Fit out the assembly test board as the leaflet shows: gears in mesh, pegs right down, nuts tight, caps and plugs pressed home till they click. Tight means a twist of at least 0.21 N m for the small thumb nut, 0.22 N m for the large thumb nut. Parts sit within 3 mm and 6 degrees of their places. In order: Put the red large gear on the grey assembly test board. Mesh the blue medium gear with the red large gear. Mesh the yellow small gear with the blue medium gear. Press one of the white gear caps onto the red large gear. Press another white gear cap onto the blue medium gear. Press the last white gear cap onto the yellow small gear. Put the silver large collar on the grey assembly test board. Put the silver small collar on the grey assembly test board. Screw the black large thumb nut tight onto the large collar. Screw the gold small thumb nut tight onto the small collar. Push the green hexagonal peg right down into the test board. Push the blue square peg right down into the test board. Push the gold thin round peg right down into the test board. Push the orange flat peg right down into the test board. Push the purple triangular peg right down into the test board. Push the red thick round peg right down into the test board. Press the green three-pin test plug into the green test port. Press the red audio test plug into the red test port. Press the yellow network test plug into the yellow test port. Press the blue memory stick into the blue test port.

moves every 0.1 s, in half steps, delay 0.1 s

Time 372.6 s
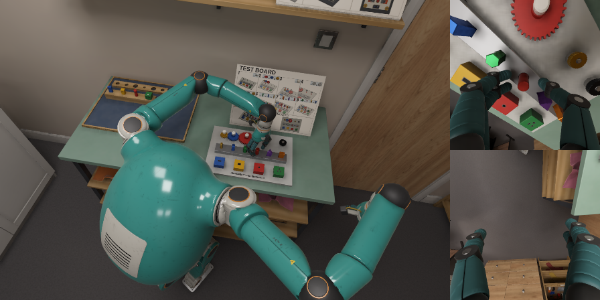C553 R607703327500600500518500598126t500425646i512574647m488574647e555659276 L546741436500600500584500554043t500531645i512470647m488470647e479676469

L500470500
L490452510500498500500
L470438527500496500500
L446440548500492500500
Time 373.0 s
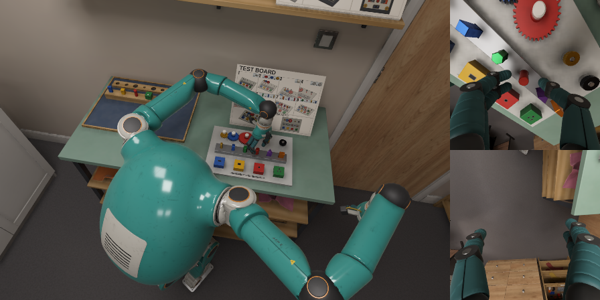C553 R608703327500600500518500598126t500425646i512574647m488574647e555659276 L546735437500600500584500554044t500531645i512470647m488470647e478673469

L424460568500486500500
L411478579500482500500
L406488581499482502500
L407494579499482502500e395488543
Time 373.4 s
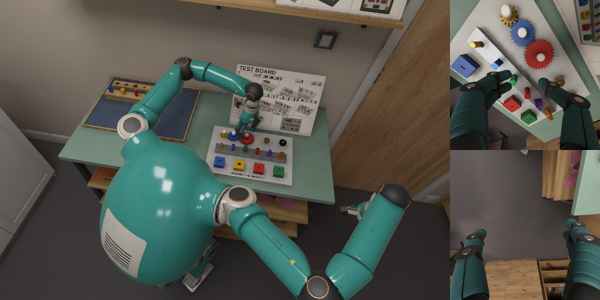C553 R607703327500600500518500598126t500425646i512574647m488574647e555659276 L530726451502600501578498562044t500531645i512470647m488470647e461668480

L407498579501480503500e395492534
L404500580501480503500e389500528
L402502579499480502500e389502519
L403498577500480500500
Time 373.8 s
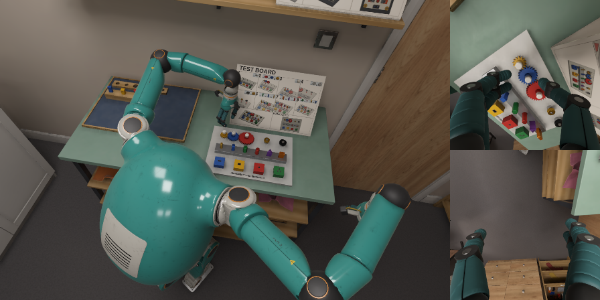C553 R607703327500600500518500598126t500425646i512574647m488574647e555660276 L509725468501600501568499573044t500531645i512470647m488470647e437667488

L403500573500480500500
L402500572499480502500
L397500572501480503500
L397500567501482503500
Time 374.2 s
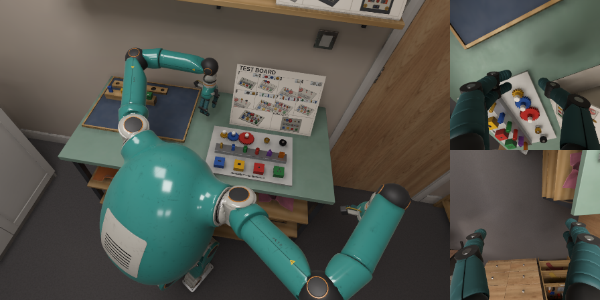C553 R607703327500600500518500598126t500425646i512574647m488574647e555660276 L487725485501600500556499583044t500531645i512470647m488470647e411667489

L397500564500482500500e407496470
L395500563500480500500e408494464
L392498560500480500500
L390500556500480500500
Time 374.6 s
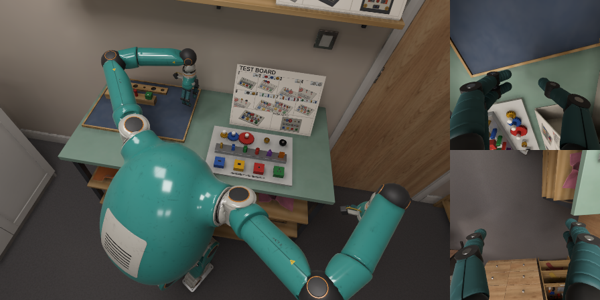C553 R607703327500600500518500598126t500425646i512574647m488574647e555659276 L463725499501600500543500590044t500531645i512470647m488470647e390667482

L389500553501480503500
L386500550501480503500
L387504545500480500500
L387508541500482500500
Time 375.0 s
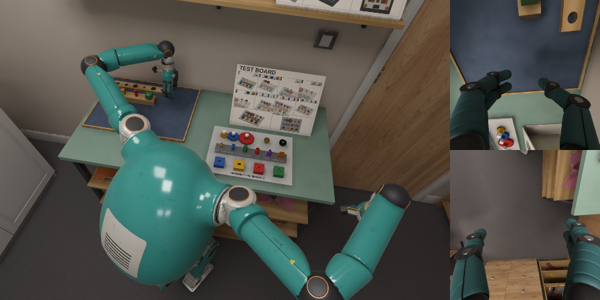C553 R607703327500600500518500598126t500425646i512574647m488574647e555659276 L438725511500600500529500596044t500531645i512470647m488470647e374667472

L390512535502484501500
L406518526502488501500
L429524518e477504476
L456524510499498502500
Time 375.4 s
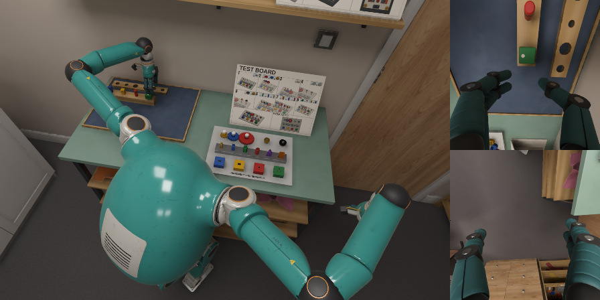C553 R607703327500600500518500598126t500425646i512574647m488574647e555659276 L414728518501600500517500599044t500531645i512470647m488470647e364666462

L479518505
L492514502
L499506502
L500502500
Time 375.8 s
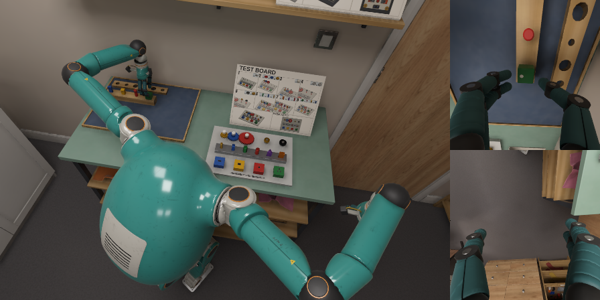C553 R607703327500600500518500598126t500425646i512574647m488574647e555659276 L408732520500600500516500599044t500531645i512470647m488470647e363667461

hold
hold
hold
L500512500503500499500
L500526500503498499500
